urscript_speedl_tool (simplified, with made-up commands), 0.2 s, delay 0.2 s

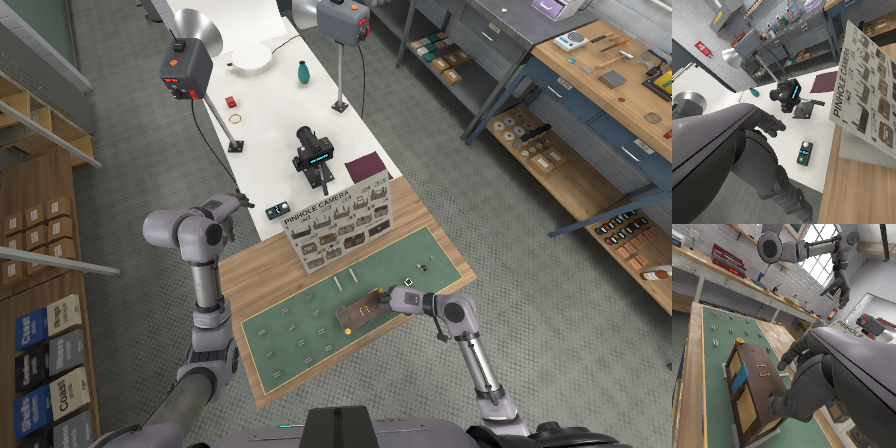R 166 786 13, -33 94 -4, -92 -31 25, 23, tips 15 20 125, 23 73 125, 5 44 74, -11 40 66, -27 38 59. L -285 620 251, 0 100 0, -29 0 -96, 96, tips 15 12 123, 26 -105 124, 5 -106 125, -16 -106 122, -40 -102 103. Base. Head -3 69. Camera 939, 0 93 36, 100 0 0

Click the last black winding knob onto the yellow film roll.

right: speedl(in_tool([-0.197, -0.092, -0.074, 0.03, 0.25, 0.87]), a=5)
right: rq_move(193)
right: set_thumb([0.000, 0.000, 0.000])
right: set_index([0.000, 0.000, 0.000])
right: set_middle([0.000, 0.000, 0.000])
right: set_ring([0.000, 0.000, 0.000])
right: set_little([0.000, 0.000, 0.000])
left: speedl(in_tool([0.000, 0.000, 0.000, 0.00, 0.00, 0.00]), a=5)
left: rq_move(0)
left: set_thumb([0.000, 0.000, 0.000])
left: set_index([0.000, 0.000, 0.000])
left: set_middle([0.000, 0.000, 0.000])
left: set_ring([0.000, 0.000, 0.000])
left: set_little([0.000, 0.000, 0.000])
set_base([0.000, 0.000, 0.00])
set_head([0.00, 0.00])
